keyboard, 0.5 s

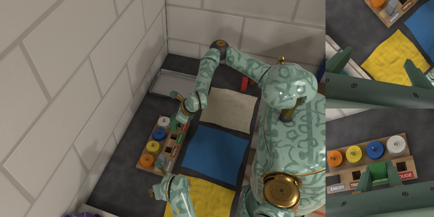R -8 1051 809, -48 86 18, 35 0 94, 28. L -31 978 452, -11 90 42, 97 1 25, 110. Base. Camera 1987, -4 77 64, 100 5 0

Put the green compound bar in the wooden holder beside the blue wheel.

R> a3 f26 s14 x4
